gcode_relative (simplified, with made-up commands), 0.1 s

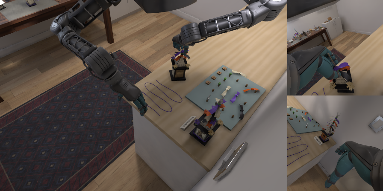R 412 -385 1016, 1 0 -100, 78 63 0, 96, tips 15 -12 123, 21 106 124, 4 106 125, -13 107 122. L 191 9 997, -1 27 -96, 100 -2 -2, 27, tips 16 -26 124, 24 -68 126, 7 -68 125, -10 -40 66. Base. Camera 815 -533 1612, -55 28 -79, 43 90 1

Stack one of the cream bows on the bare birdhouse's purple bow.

T2 G91 G1 X0.0 Y0.0 Z3.0 A0.0 B0.0 C0.0 S27.0
